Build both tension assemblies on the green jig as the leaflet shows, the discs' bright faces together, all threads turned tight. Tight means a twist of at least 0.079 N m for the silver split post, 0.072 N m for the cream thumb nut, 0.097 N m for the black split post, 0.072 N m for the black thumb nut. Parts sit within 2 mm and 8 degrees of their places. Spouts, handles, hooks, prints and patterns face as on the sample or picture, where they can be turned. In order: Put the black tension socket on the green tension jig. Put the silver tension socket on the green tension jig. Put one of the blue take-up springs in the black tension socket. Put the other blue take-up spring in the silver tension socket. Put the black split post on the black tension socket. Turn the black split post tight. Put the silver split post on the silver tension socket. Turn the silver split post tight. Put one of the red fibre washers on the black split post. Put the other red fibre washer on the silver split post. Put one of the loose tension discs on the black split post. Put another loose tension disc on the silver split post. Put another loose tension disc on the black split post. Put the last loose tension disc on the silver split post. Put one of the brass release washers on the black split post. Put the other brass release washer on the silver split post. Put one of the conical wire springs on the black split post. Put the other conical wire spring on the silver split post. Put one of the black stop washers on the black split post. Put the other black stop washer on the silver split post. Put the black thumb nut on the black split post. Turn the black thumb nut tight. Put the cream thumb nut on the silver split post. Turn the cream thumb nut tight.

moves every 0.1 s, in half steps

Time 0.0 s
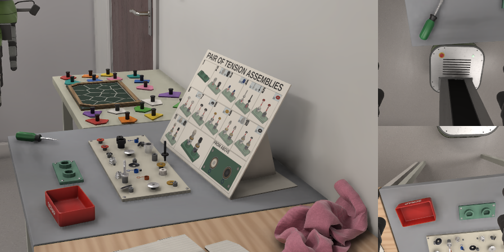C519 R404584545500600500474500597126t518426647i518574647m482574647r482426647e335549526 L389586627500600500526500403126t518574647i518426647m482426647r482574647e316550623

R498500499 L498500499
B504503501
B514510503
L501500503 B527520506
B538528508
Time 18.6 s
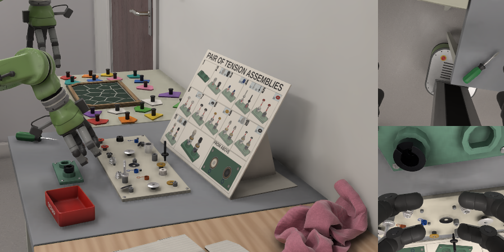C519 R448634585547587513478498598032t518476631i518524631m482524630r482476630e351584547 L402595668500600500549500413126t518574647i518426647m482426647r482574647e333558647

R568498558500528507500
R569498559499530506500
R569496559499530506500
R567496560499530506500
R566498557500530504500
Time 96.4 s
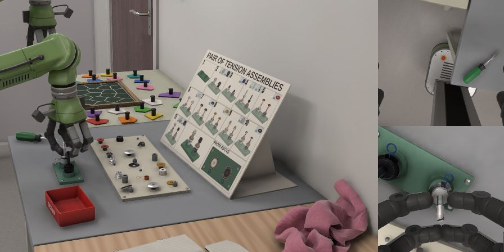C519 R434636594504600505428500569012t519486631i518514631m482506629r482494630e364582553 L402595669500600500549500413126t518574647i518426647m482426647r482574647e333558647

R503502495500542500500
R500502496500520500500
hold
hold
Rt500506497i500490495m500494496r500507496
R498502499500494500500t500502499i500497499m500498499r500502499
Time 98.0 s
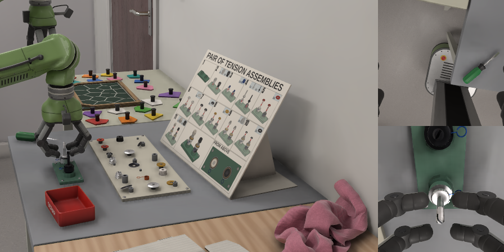C519 R429637594497600506410500456020t519482631i518518631m482517631r482483631e363580553 L402595669499600500549500413126t518574647i518426647m482426647r482574647e333558647

R486500489500392500500t500501500
R489500487501392498500
R492500486500398500500
R494498487500408500500
R495498490500432500500
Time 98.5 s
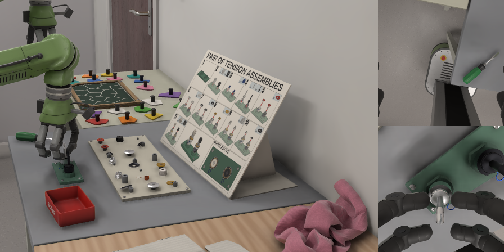C519 R426637591494600501482500402019t519483631i518517631m482517631r482483631e363577553 L402595669500600500549500413126t518574647i518426647m482426647r482574647e333558647

R497498493500456500500
R499498497500480500500
R499500497
hold
R498500499
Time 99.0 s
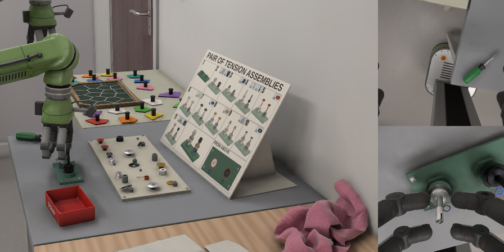C519 R426637590493600500501500400019t519483631i518517631m482517631r482483631e363576553 L402595669500600500549500413126t518574647i518426647m482426647r482574647e333558647

Rt500503500i500497500m500497500r500503500
Rt500505500i500494500m500495500r500505500
R497498501500502500500m500495500r500505500
Rt500499500i500494500m500495500r500505500
R497500501500502500500i500499499m500495500r500505500
R497500501500504500500m500495500r500505500
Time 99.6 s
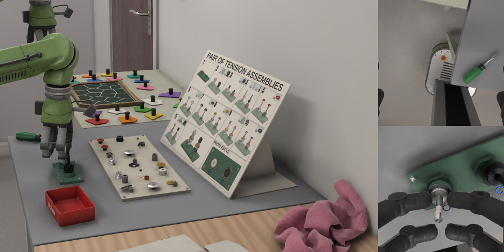C519 R426636590494600500500500400013t519484631i518513632m482511631r482489631e363576553 L402595669500600500549500413126t518574647i518426647m482426647r482574647e333558647

R497500501500504500500m500495500r500505500
R499500502500506500500t500501500i500499500m500497500r500503500
R499500502500510500500t500504498i500495497m500497497r500503497
R499500502500518500500i500493497m500496497r500504497
R500500504500530500500t500505498i500492497m500495497r500505497
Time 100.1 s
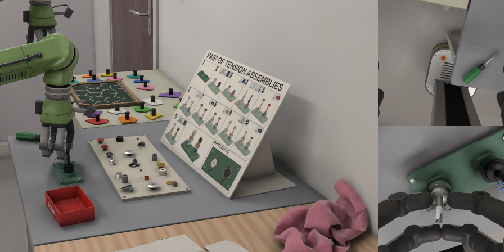C519 R426637590493600500491500400012t519485630i518514631m482506630r482493630e363576553 L402595669500600500549500413126t518574647i518426647m482426647r482574647e333558647

R500500507500552500500
R503500511500576500500
R504500512500594500500
R509500512500602500500
R512502512500606500500
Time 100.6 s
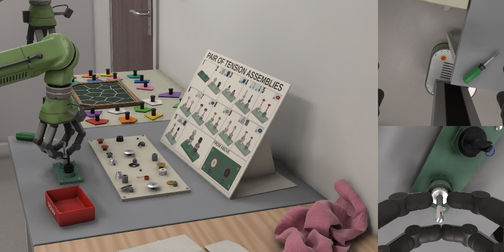C519 R427637593495600504430500429012t519485631i518514631m482506630r482494630e363579553 L402595669500600500549500413126t518574647i518426647m482426647r482574647e333558647

R514502508500608500500
R514502504501608498500
R515502502501608498500
R514502499500608500500
R515502495502606501500
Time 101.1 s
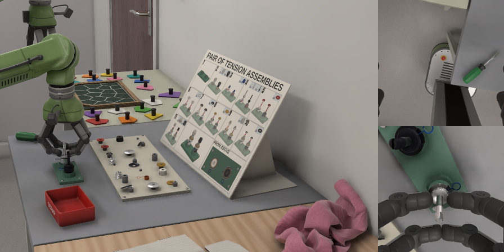C519 R431637595501600506402500518012t519485631i518514631m482506630r482494630e363582553 L402595669500600500549500413126t518574647i518426647m482426647r482574647e333558647

R513502494502600501500
R510502492500590500500
R507502493500566500500
R503502495500540500500
R500502496500520500500
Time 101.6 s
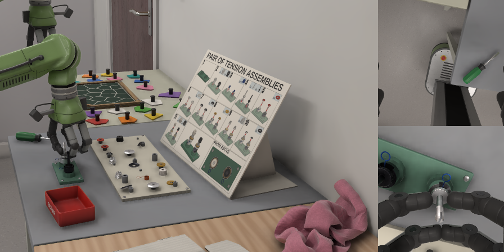C519 R434637593505600505435500576012t519485631i518514631m482506630r482494630e364583553 L402595669500600500549500413126t518574647i518426647m482426647r482574647e333558647

hold
R498502499
hold
Rt500503498i500494497m500497498r500503498
R498502499500498500500t500501499i500498499m500499499r500501499
R498502499500494500500t500499500i500501500m500501500r500499500
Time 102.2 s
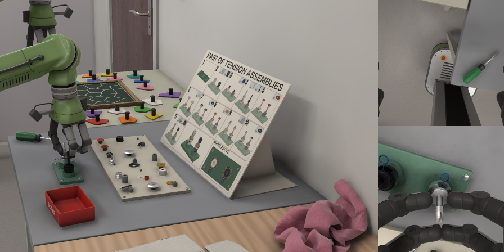C519 R434637593505600505437500578012t519485631i518513631m482506630r482493630e364583553 L402595669500600500549500413126t518574647i518426647m482426647r482574647e333558647

R497500501500484500500t500499500i500502500m500501500r500499500
R494500501500470500500t500498500i500503500m500502500r500498500
R491500504500444500500t500497500i500503500m500503500r500497500
R490500505501422498500t500496500i500504500m500509500r500491500
R485498505501404498500t500499500i500502500
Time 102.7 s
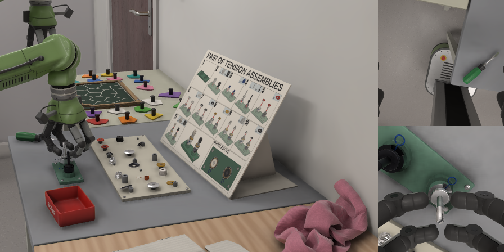C519 R432637594503600507409500541020t519481631i518517631m482512630r482487630e364582553 L402595669499600500549500413126t518574647i518426647m482426647r482574647e333558647

R482498503500396500500m500507501
R483498501500392500500r500497501
R483500497500390500500
R483500494500390500500m500501500
R485500491500390500500
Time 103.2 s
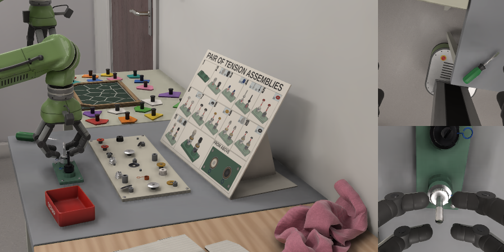C519 R428637594496600506415500447020t519482631i518518631m482517631r482483631e363580553 L402595669499600500549500413126t518574647i518426647m482426647r482574647e333558647

R487498490501392498500
R488498485501392498500
R491498485500398500500
R494500487500408500500
R496500491500432500500
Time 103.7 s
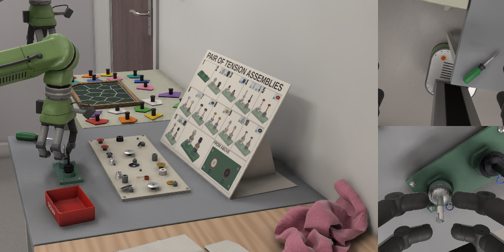C519 R426637591493600501481500402020t519482631i518518631m482518631r482483631e363577553 L402595669500600500549500413126t518574647i518426647m482426647r482574647e333558647

R497500493500456500500
R498498496500480500500
R499498497e500488500 Le500502500
hold
hold
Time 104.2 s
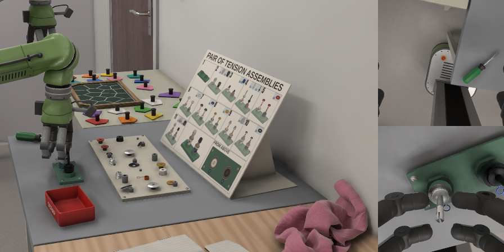C519 R426637590493600500501500400020t519482631i518518631m482518631r482483631e363575553 L402595669499600500549500413126t518574647i518426647m482426647r482574647e333558647

Rt499503500i500497500m500497500r500503500
R500500500500502500500t499505500i500494500m500495500r500505500
Rt500505500m500495500r500505500
R497498501500502500500t500501500i500494500m500495500r500505500
R497500501500504500500t500498500i500499499m500495500r500505500
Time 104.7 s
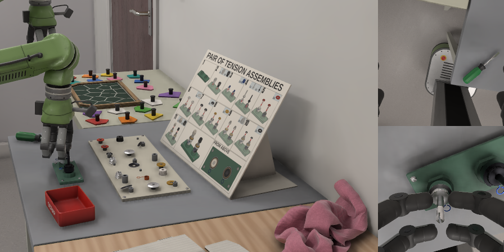C519 R426637590493600500500500400013t518485631i518514632m482512631r482489631e363575553 L402595669500600500549500413126t518574647i518426647m482426647r482574647e333558647

R497500501500506500500m500495500r500505500
R497500501500508500500m500495500r500505500
R499500502500510500500m500495500r500505500
R499500502500516500500t500503499i500497498m500498498r500502498
R500500504500528500500t500505498i500494497m500496496r500504496
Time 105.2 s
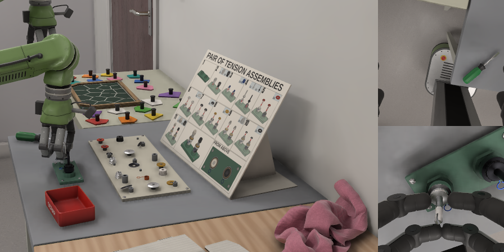C519 R426637590493600501489500401013t518484631i518514630m482507631r482494631e363576553 L402595669500600500549500413126t518574647i518426647m482426647r482574647e333558647

R500500507501552498500
R503500511501576498500t500504499i500493498m500496498r500505498
R504500512500594500500
R509500512499602502500i500493497
R510502511500606500500t500504498
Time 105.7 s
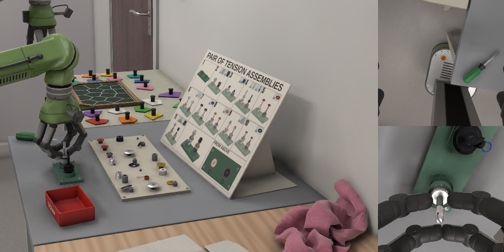C519 R427637593495600505430500429012t518485631i518514631m482507630r482495630e363578553 L402595669500600500549500413126t518574647i518426647m482426647r482574647e333558647

R512502507500608500500
R513502506500608500500
R515502502502608501500
R514502499502608501500
R514502497500606500500
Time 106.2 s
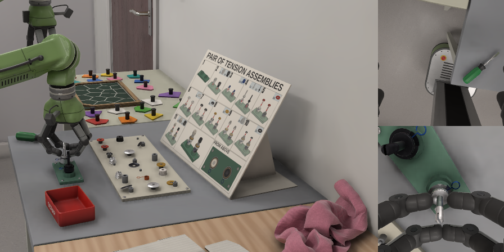C519 R432637595502600507404500527012t518485631i518514631m482507630r482495630e363581553 L402595669500600500549500413126t518574647i518426647m482426647r482574647e333558647

R513502494500600500500
R510502492500588500500
R507502493500566500500
R503502495500542500500
R500502496500520500500
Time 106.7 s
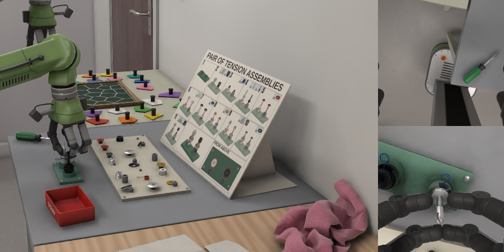C519 R434637593505600504436500577012t518485631i518514631m482507630r482495630e364582553 L402595669500600500549500413126t518574647i518426647m482426647r482574647e333558647

hold
R498502499
hold
Rt500503499i500494497m500497498r500503498
Rt500501499i500498499m500499499r500501499
R498502499501494498500t500499500i500501500m500501500r500499500
R497502501501484498500t500498500m500501500r500499500
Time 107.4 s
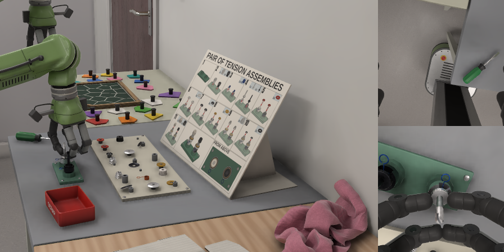C519 R434637593505600504436500577013t518485630i518514630m482508630r482494630e364582553 L402595669500600500549500413126t518574647i518426647m482426647r482574647e333558647

R494502501500470500500t500497500i500503500m500502500r500498500
R491500504500444500500i500503501m500503500r500497500
R490500505500422500500t500496500i500506500m500506500r500494500
R485498505500404500500t500499500i500503500m500508500r500490500
R483498504500394500500i500501500
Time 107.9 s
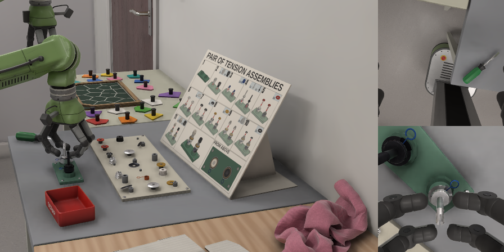C519 R431637594501600507403500523022t518481630i518519631m482515630r482486630e363581553 L402595669499600500549500413126t518574647i518426647m482426647r482574647e333558647

R483498501500390500500t500502500i500499500
R480500497500392500500
R483498494500392500500i500499500
R485500491500390500500
R488498488501390498500
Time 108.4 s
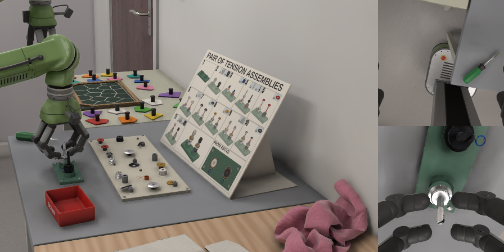C519 R427637593495600505427500432019t518483630i518518631m482517630r482482630e363579553 L402595669499600500549500413126t518574647i518426647m482426647r482574647e333558647

R488500485500392500500
R491500485500398500500
R494500487500408500500
R496498491500432500500
R497498493500456500500
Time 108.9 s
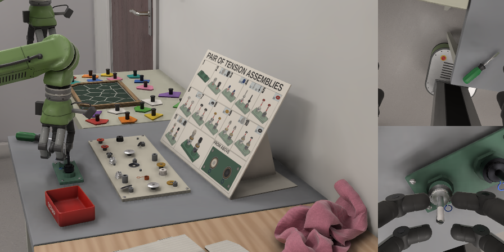C519 R426637590493600500496500400019t518483630i518518631m482517630r482482630e363576553 L402595669500600500549500413126t518574647i518426647m482426647r482574647e333558647

R498498496500480500500
hold
R500500500
hold
Rt500503500i500497500m500498500r500502500
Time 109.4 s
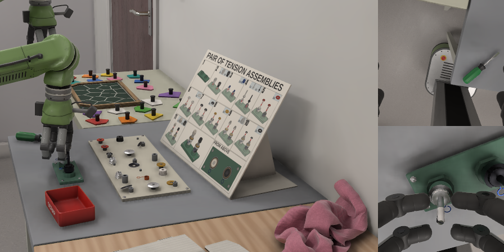C519 R426637590493600500501500400019t518483630i518518631m482517630r482482630e363576553 L402595669500600500549500413126t518574647i518426647m482426647r482574647e333558647

Rt500505500i500495500m500496500r500505500
Ri500495500
R498498499501502498500t500499500i500499500m500496500r500505500
R498500499i500500499m500496500r500505500
R498500499500504500500m500496500r500505500
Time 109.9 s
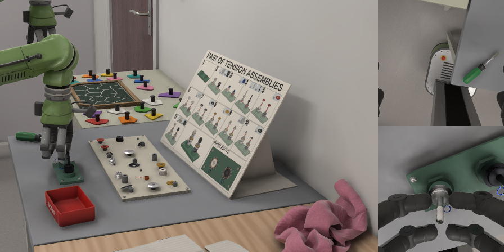C519 R426637590494600500500500400015t518484630i518515631m482512630r482489630e362576553 L402595669500600500549500413126t518574647i518426647m482426647r482574647e333558647

R500500500500506500500m500496500r500505500
R499500502500508500500m500496500r500505500
R499498502500510500500m500496500r500505500
R499498502500516500500m500496500r500503500
R500500504500528500500t500503499i500497499m500498499r500502498
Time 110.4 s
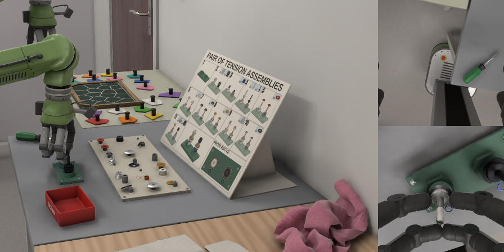C519 R426637591493600501489500401015t518484630i518516630m482507631r482494631e363576553 L402595669500600500549500413126t518574647i518426647m482426647r482574647e333558647

R500500507500552500500t500506498i500493497m500494496r500506496
R501498510500576500500i500494498m500495497
R504500512500594500500
R507500511500602500500
R508500510500606500500i500493497m500495497
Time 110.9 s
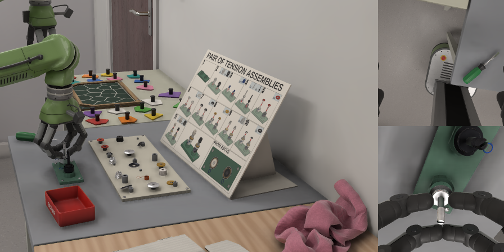C519 R428637593496600505423500436012t518486630i518515630m482507630r482495630e363579553 L402595669500600500549500413126t518574647i518426647m482426647r482574647e333558647

R511500509502608501500t500505498i500492497m500493497r500507497
R513500506502608501500t500506497i500491496m500492496r500508496
R514500504500608500500
R514500499500608500500t500507497i500489495m500491495r500509495
R514500497500606500500t500507496i500488494m500490494r500510493
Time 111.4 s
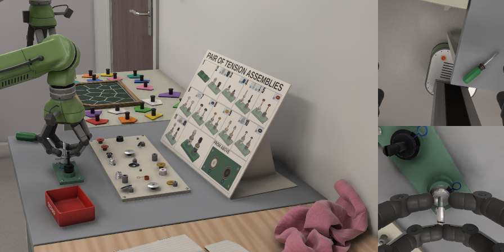C519 R432637594502600507404500527012t518486631i518515631m482507630r482495630e363581553 L402595668500600500549500413126t518574647i518426647m482426647r482574647e333558647

R512500496500600500500
R510502495501588498500
R506500494501566498500
R505500496500542500500
R503500499500520500500
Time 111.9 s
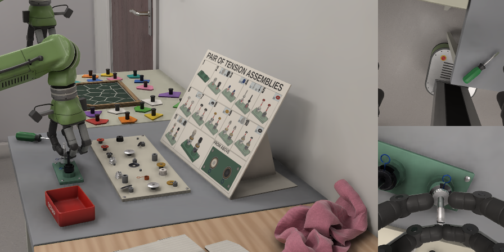C519 R434637593505600504436500577012t518486630i518515631m482507630r482495630e363582553 L402595668500600500549500413126t518574647i518426647m482426647r482574647e333558647

R500500500
hold
hold
R499500502500498500500t500504498i500494497m500495497r500505497
R499500502500494500500t500499500i500499500m500499500r500501500
R498502503500484500500i500501500m500501500r500499500
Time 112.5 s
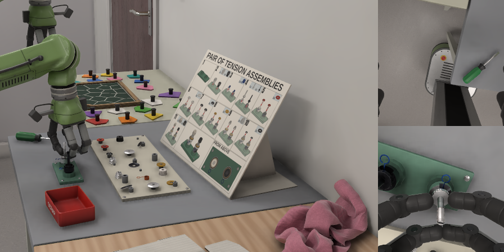C519 R434637593505600505435500576013t518486630i518514631m482507631r482495631e364582553 L402595668500600500549500413126t518574647i518426647m482426647r482574647e333558647

R496502502500470500500t500498500i500502500m500502500r500498500
R492500505500446500500t500497500i500503500m500502499r500498499
R490500505500422500500t500497500i500504500m500503499r500497499
R485498505500404500500t500496500i500505500m500508500r500491500
R482498503500396500500t500499500i500502500r500490500
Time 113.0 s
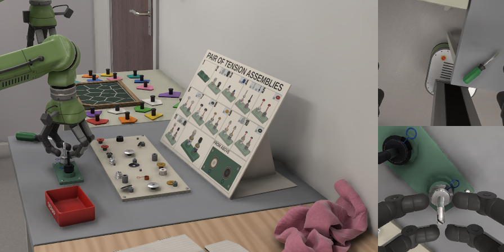C519 R432637595501600506403500523022t518481630i518519631m482513630r482488630e364581553 L402595669499600500549500413126t518574647i518426647m482426647r482574647e333558647

R481498500501392498500i500499500m500506501
R482500498501390498500
R483500494500390500500
R485498491500390500500
R487500487500392500500
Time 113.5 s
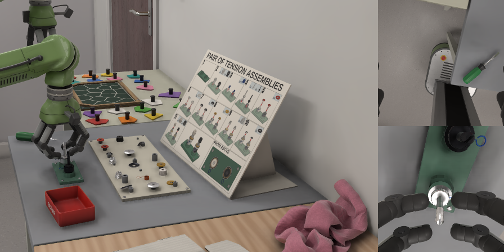C519 R427637593496600505427500431020t518482630i518518630m482517631r482483630e363579553 L402595669499600500549500413126t518574647i518426647m482426647r482574647e333558647

R489498487500392500500
R492498486498398499500
R494498487500408500500
R495500490500432500500
R497500493500458500500
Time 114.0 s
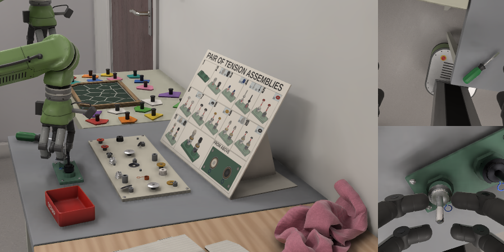C519 R426637590493600501492500400020t518482630i518518630m482517631r482483630e363577553 L402595669499600500549500413126t518574647i518426647m482426647r482574647e333558647

R499500497500480500500
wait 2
R498498499
Rt500503500i500497500m500497500r500502500
Rt500506500i500495500m500495500r500504500
Rm500495500
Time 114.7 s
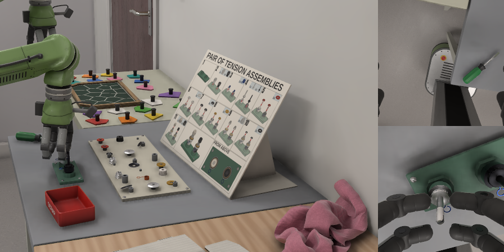C519 R426637590493600500501500400015t518485630i518515630m482515631r482484630e363576553 L402595669500600500549500413126t518574647i518426647m482426647r482574647e333558647

R498500499500502500500i500495500m500495500r500504500
R497500498500504500500t501498500i500500499m500495500r500504501
R497500498500504500500m500495500r500504501
R498502499500504500500i500500499m500495500r500505500
R499500502500506500500m500495500r500505500
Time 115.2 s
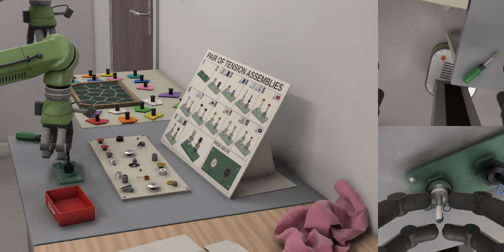C519 R426637590493600500499500400015t519484631i518515630m482508631r482490631e363577553 L402595669500600500549500413126t518574647i518426647m482426647r482574647e333558647

R499500502500510500500r500505500
R499498502500518500500t500503499i500498500m500498499r500502499
R498498503500530500500t500506498i500494498m500495496r500505496
R500498507501552498500r500505496
R503500511501576498500m500495497
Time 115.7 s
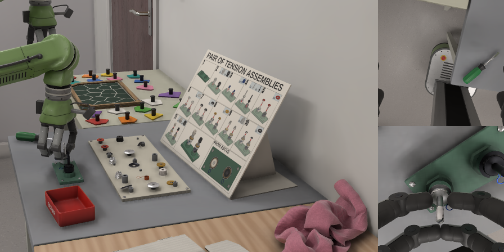C519 R426637591494600502475500403012t519486631i518514630m482505630r482493630e363577553 L402595669499600500549500413126t518574647i518426647m482426647r482574647e333558647

R504500512500594500500i500493497m500494497r500505497
R507500511500602500500t500505498r500506497
R511500509500606500500t500506497i500492496m500493496r500507496
R512500507500608500500
R514500504502608501500t499507496i500489495m500491495r500509495
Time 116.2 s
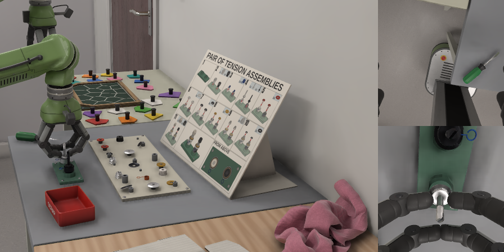C519 R428637594497600506413500452012t519486631i518514631m482505630r482493630e363580553 L402595669500600500549500413126t518574647i518426647m482426647r482574647e333558647

R515500502502608501500
R514500499500608500500t500508496i500488494m500490494r500510494
R514500497500606500500
R513500494500600500500
R510500492500590500500
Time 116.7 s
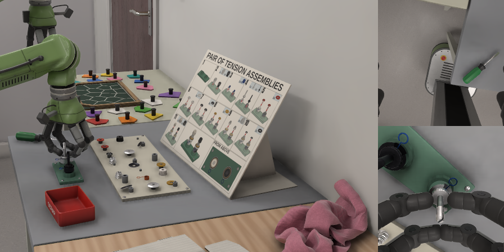C519 R433637594504600506414500552012t519486631i518514631m482505630r482493630e364582553 L402595669500600500549500413126t518574647i518426647m482426647r482574647e333558647

R507500493501566498500
R503500495501542498500
R499500497500520500500
hold
hold
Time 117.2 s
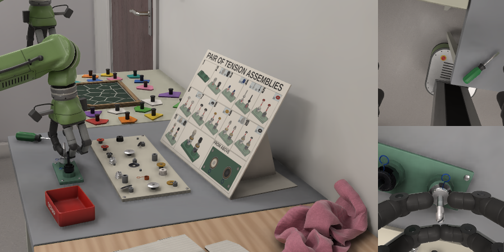C519 R434637593506600504437500578012t519486631i518514631m482505630r482493630e364583553 L402595669500600500549500413126t518574647i518426647m482426647r482574647e333558647

R498500499500498500500t500506497i500491495m500492496r500508496
R498500499500494500500t500502499i500497499m500497499r500503499
R497500501501484498500t500499500i500501500m500501500r500499500
R494500501501470498500t500498500
R491500504500446500500t500497500i500502500m500502499r500498499
